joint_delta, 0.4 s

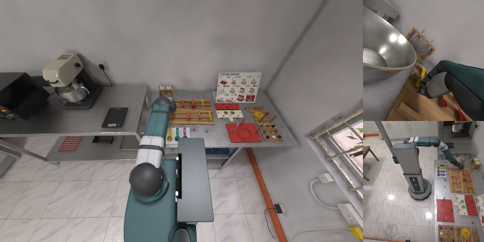R joints 94 82 62 -17 -1, 22 -740 31, -3 -26 -97, -5 -96 26, 0, tips 16 41 124, 17 52 125, 6 43 69. Torso joints 779. Base. Head -90 53. Camera -60 98 922, 0 -60 -80, -100 0 0

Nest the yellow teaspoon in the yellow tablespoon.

R500455548497500500t502512496i502488495m500500500 B500500500
